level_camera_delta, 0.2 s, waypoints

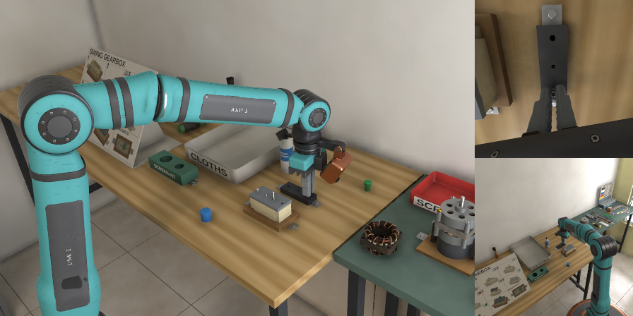R 114 727 1014, -1 100 0, 57 1 82, 8. Camera 762, -5 52 85, 100 9 0

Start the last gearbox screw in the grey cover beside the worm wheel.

R500472500500500500492
